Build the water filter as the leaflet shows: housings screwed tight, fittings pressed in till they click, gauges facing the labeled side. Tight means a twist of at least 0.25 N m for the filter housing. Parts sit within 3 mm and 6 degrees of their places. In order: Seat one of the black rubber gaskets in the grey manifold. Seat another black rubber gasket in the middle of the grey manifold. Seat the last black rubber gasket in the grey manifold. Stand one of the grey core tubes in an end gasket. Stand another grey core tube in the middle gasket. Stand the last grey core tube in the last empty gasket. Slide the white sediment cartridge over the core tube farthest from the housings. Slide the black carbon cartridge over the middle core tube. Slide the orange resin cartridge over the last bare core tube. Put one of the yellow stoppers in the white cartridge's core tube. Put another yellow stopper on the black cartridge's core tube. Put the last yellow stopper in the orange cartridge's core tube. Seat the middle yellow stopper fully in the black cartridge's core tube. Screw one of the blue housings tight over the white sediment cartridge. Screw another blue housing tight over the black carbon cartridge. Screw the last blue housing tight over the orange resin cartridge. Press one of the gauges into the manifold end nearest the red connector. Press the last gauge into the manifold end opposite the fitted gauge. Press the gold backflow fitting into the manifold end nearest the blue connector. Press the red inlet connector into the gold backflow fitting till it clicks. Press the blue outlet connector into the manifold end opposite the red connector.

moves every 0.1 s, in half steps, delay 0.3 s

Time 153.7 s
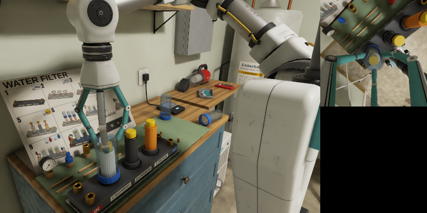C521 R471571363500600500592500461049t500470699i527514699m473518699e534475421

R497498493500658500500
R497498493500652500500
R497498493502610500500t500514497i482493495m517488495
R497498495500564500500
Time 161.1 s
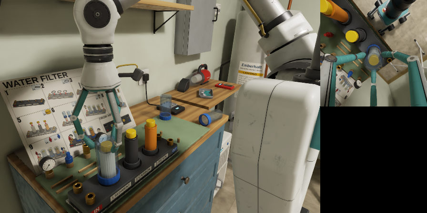C521 R471572362500600500470500405049t500470698i527514699m472516699e540460405

R499498494500478500500t500499500i501500500m499501500
R499498496500460500500t500499500i501501500m499501500
R499498496500420500500t500499499i502501499m499502499
R499498496500384500500t500498500m498502500
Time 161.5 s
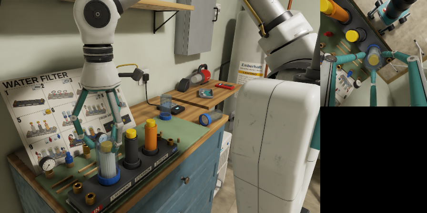C521 R471572362500600500472500404052t500468699i528515700m471516700e539460405

R498498498500358500500i502501500m499501500
R498500498500346500500
R500500498502342500500i502501500e480558553
R500498498502342500500i501501500
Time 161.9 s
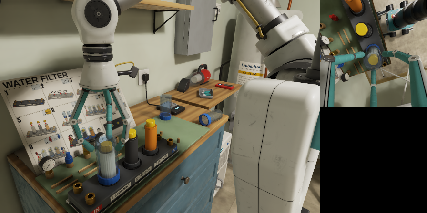C521 R471571362500600499516499401057t500465699i530516699m469518699e538464410

R501498496502342500500t500499500i500502500
R501498496500342500500
R501500496500340500500t500499501i500501500e481558537
R500500498500340500500
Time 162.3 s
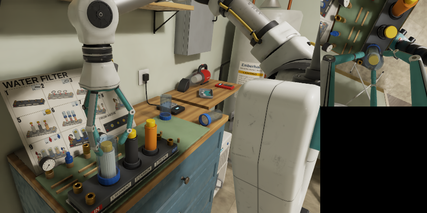C521 R471572362500600500586500448058t500465699i532517699m469518699e535473419

R501498496500340500500
R501498496500342500500e485554528
R500498498500342500500
R500498498500342500500
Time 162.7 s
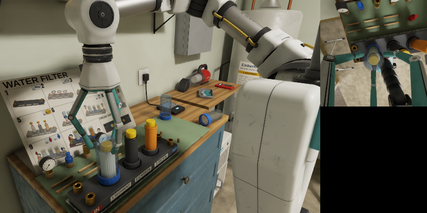C521 R471572362500600500594500533059t500464700i531518699m469518699e531482425

R500498498500340500500e488546520
R499498496500340500500
R499498496500340500500
R499500496500342500500
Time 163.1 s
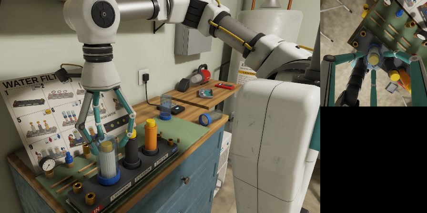C521 R471571362500600500535500594059t500464700i531518699m469518699e529491429

R500500498502342500500
R500500498500342500500e488540508
R501498496500340500500
R501498496500348500500
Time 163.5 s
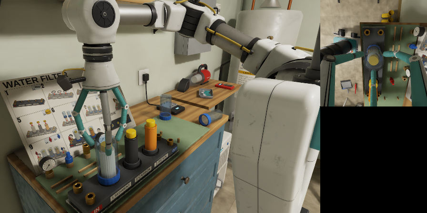C521 R471572362500600500450500587059t500464700i531518699m469518699e526498432

R501498496500390500500
R500498498500436500500
hold
hold
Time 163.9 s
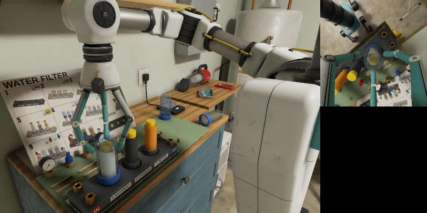C521 R471571362500600499402500519059t500464700i531518699m469518699e525504433

hold
hold
R499498496502504500500t500505500i496498500m504498500
R499498496502510500500
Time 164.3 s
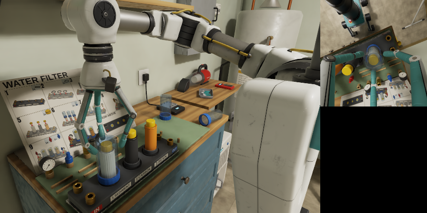C521 R471571362500600499400500500059t500464700i531518699m469518699e524506433

R501500496500522500500t500506500i496497500m504498500
R501500496500540500500t500501500i496497500m500501500
R501500496500574500500i496498500e508484502
R501500496500608500500t500506499i494497499m506495499
R500500498500634500500t500512497i487495497m513490497
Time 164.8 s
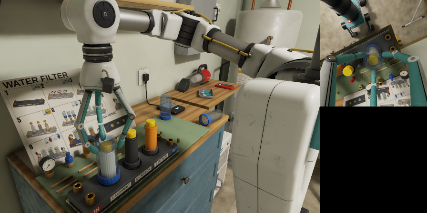C521 R471572362500600500400500507052t500468700i528516700m472517700e524506433

R500500498500646500500t500515496i482492495m519486495e515462497
R500498498500650500500i481492494
R500498498502650500500
R500498498500650500500m517486495
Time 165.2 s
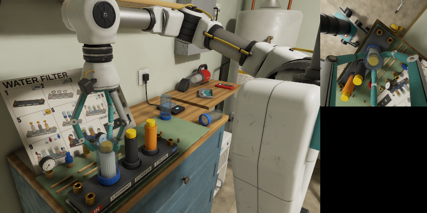C521 R471572362500600500420500560050t500470699i527515700m472518699e525503433

R500498498500652500500
R503498496500652500500e514458488
R503498496500652500500
R503498496500650500500i482493495
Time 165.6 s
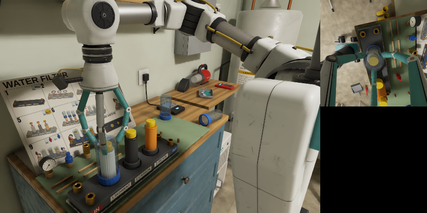C521 R471572362500600500490500600049t500470699i526515699m473517699e527496431

R503498496500650500500e516452481
R503498494500650500500
R503498494500652500500
R503498494500652500500i481494495m517486494
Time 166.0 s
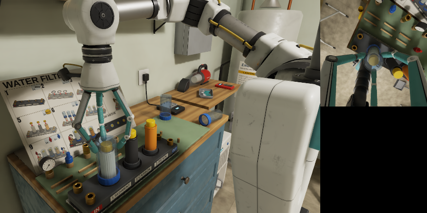C521 R471572362500600500567500574049t500470699i526515699m473517699e529489429

R501498494500646500500e516450468
R501498494500624500500
R501498494500598500500
R501498494500578500500
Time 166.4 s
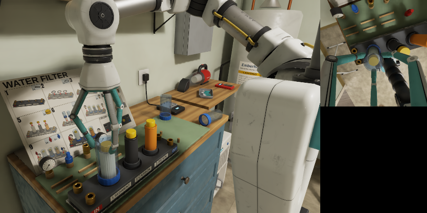C521 R471572363500600500600500500049t500470699i526515699m472517699e532482425

R499498494500566500500
R499498494500564500500
R499498494500562500500
R499498494500562500500
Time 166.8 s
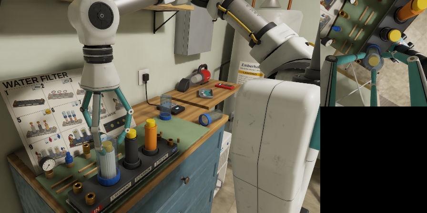C521 R471572363500600500585500447049t500470699i526515699m472516699e534475421

R499498494500562500500
R499498494500562500500
R499498494500564500500
R499498494500564500500e509474475
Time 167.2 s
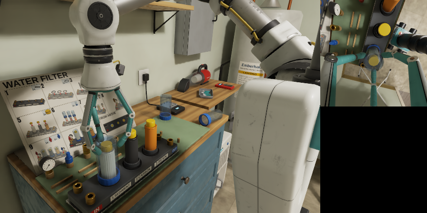C521 R471572363500600500562500421049t500470699i526515699m472516699e535472418

R499498494500564500500
R499498494500562500500i479497495m516485495
R501498496500562500500
R501498496500552500500i477501495m514482495
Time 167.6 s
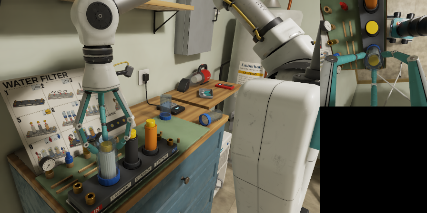C521 R471572362500600500531500405049t500470699i527513699m473517699e536468415

R501498496500488500500
Ri475505495m511478495
Rm510477495
R501498496500490500500m511480495
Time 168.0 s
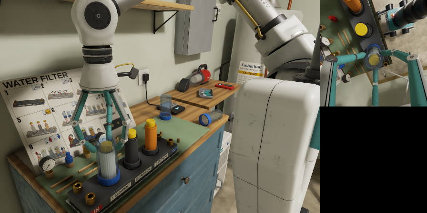C521 R471572362500600500501500400049t500470699i530510699m477520699e537464411

hold
R499498496t500508498i487499497m508489497
Rt500502500i498500500m502498500
R499496496t500499500i501500500m500501500
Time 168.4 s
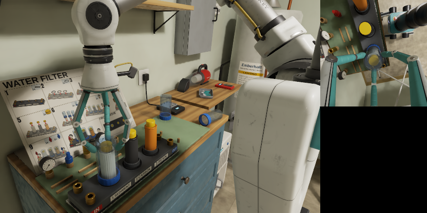C521 R471572362500600500517500401049t500470699i527514699m473517699e537466412

R499494496t500499500i501502500m499501500
R500486498t500498500i501502500m498501500
R502470502500498500500t500498500i502502500m498501500
R504458513500492500500t500493500i506504500m494503500
R510460532500482500500t500488500i510507500m489505500
R520470557500468500500i508507500
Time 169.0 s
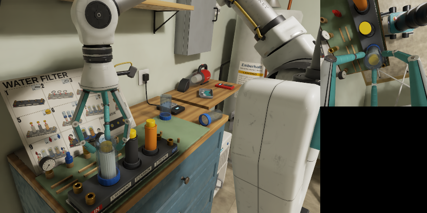C521 R471572362500600500516500401054t500467699i530515699m472518699e537466412

R530484587500452500500t500494500m494502500
R538494611500440500500
R543504626502432500500e571540599
R544510631502430500500e573546595
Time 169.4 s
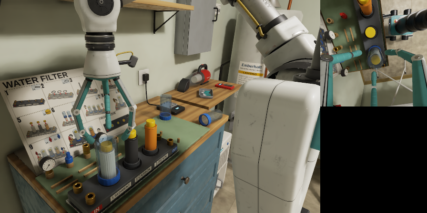C521 R472566367500600500524500403076t500456699i539521699m462523700e541465416

R544512631502428500500e576550590
R542514630502428500500e578554584
R542514630502428500500
R542516630502428498500
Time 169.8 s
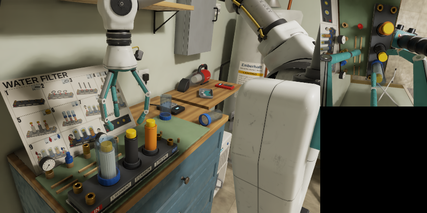C521 R479566386499600499556500417079t500454699i540523699m460523700e552471432

R545516629502428498500
R543516628502428498500
R543516628502428500500e578556550
R542514630502428500500e578552541
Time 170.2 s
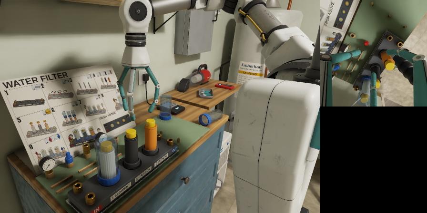C521 R486568407499600499584500445079t500454699i540523699m460523700e565479445

R544514631502428500500e575548535
R544514631502428500500
R544514631502428500500
R544514631502428500500
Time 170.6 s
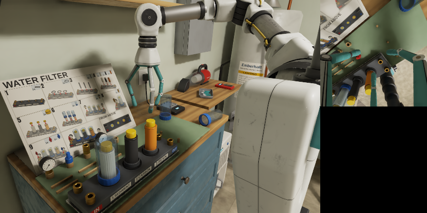C521 R492571428499600499598501482079t500454699i540523699m460523700e578489453

R542508630502428498500
R542504630502430498500
R541500626502430498500e539530509
R539500615500436500500e527524507
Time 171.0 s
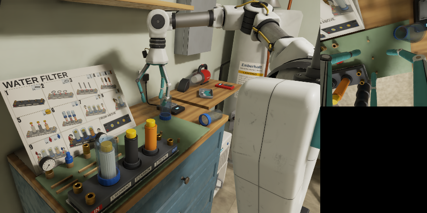C521 R500574450499600499598501522079t500454699i540523699m460523700e589497458

R533498594500446500500
R522496567502462500500
R514496535502478500500
R506496513
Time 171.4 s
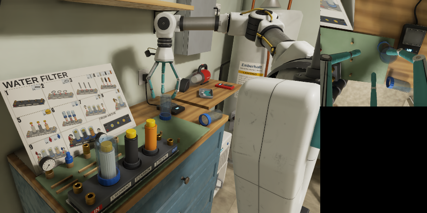C521 R506575471500600499582501557079t500454699i540523699m460523700e595502460

hold
hold
hold
R499508494t500502500i499499500m501499500
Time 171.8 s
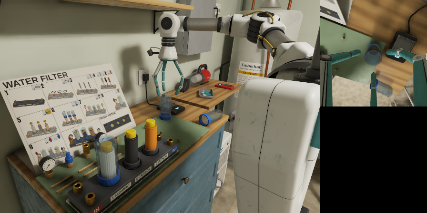C521 R509575479500600499572501570079t500454699i540523699m460523700e597503460

R498516491t500505500i496498500m504497500
R497526493
R497530495t500505500i496498500m504498500
R499526496t500505500i496498500m505498500
R501522496t500505500i496498500m505498500
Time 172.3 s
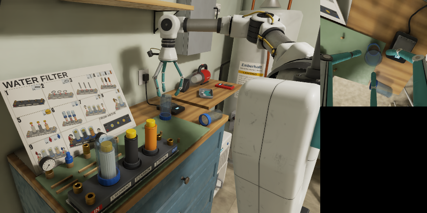C521 R509576479500600499572501570073t500457699i537521699m462521700e597504460

Rt500505500i496498500m504497500
R501506496t500505500i496498500m504497500
Rt500505500i496498500m504497500
Rt500505500i496497500m505498500
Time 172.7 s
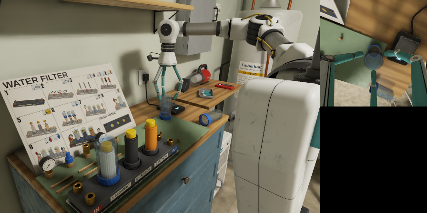C521 R509581479500600499572501570062t500463699i533519699m468519700e597506461

Rt500505500i496497500m505498500
Rt500499500i500499500m501500500
Rt500505498i493496498m507495498
R501494496500498500500t500511497i486493496m513491496
R498480487500494500500t500515496i482490495m518489494
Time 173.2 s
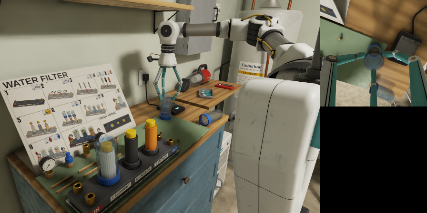C521 R509581479500600499572501570052t500469700i529517700m472516700e597506461

R495460475500486500500
R486446444502466500500m518490495
R478440412500448500500e489472492
R473438387500430500500i482490495
R469436372500422500500
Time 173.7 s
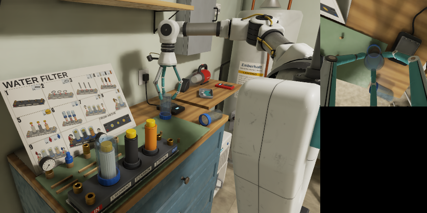C521 R509580478500600499570501572049t500470699i528516699m473515699e597505461

R468438368500418500500
R469438366500418500500
R468436368498418500500e456466485
R470432370498420498500
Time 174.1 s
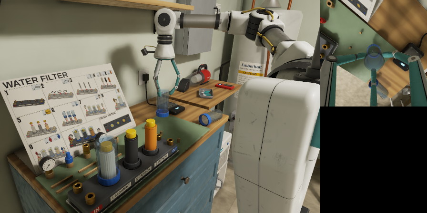C521 R505570463500600500543500590049t500470698i528516699m473516699e594500459

R470428370498420500500
R469426372500420500500
R469426372500420500500
R469426372500422500500e436462472
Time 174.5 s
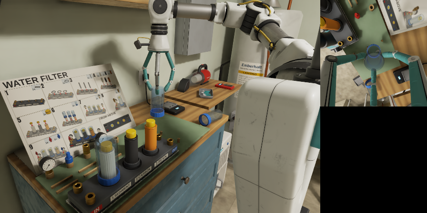C521 R500560442500600500498500600049t500470698i528516699m473516699e587495457

R470430370500420500500e433462467
R468438368498420500500e429466464
R469456364498416500500e421476465
R467476361498414500500e413486463
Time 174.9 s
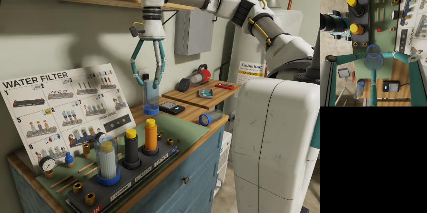C521 R495549422500600500455500590049t500470698i528516699m473516699e577489453

R466490359500412500500e410492460
R467496363500416500500e410496458
R473500385500430500500e424500463
R480504411498446500500e442504473
